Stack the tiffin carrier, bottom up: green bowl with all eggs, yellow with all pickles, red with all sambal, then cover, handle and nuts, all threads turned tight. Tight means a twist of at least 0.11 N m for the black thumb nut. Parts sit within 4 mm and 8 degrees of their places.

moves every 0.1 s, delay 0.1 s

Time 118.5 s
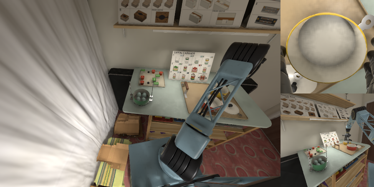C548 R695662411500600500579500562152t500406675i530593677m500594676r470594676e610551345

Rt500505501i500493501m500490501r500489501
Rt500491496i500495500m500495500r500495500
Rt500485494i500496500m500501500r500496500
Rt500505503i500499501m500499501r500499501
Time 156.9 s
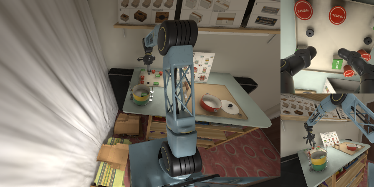C548 R527645455509600502497499600043t500466676i530625657m500532678r470625657e537533348

R540513470
R535518476
R525520483
R513518491
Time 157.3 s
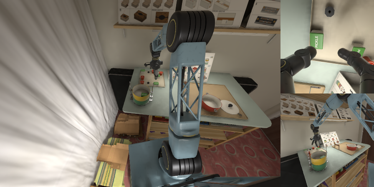C548 R543650443511599501495500600043t500466676i530625657m500532678r470625657e543527341

R505511497
R501505499
R501501500
hold
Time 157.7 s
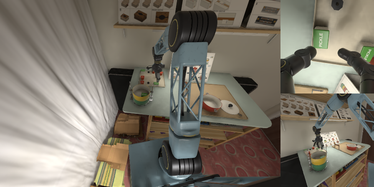C548 R547655440511599500495500600043t500466676i530625657m500532678r470625657e544528341

hold
R498503497
R497507494
R497511492500501500500
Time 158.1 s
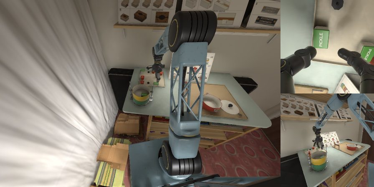C548 R547656440511599500495500600043t500466676i530625657m500532678r470625657e544528341

R497514491
R498516493
R498516496
R500514499
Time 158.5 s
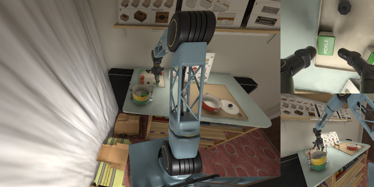C548 R545661437511599500496500600043t500466676i530625657m500532678r470625657e543528341

R500510500
R500505500501501500500
hold
hold
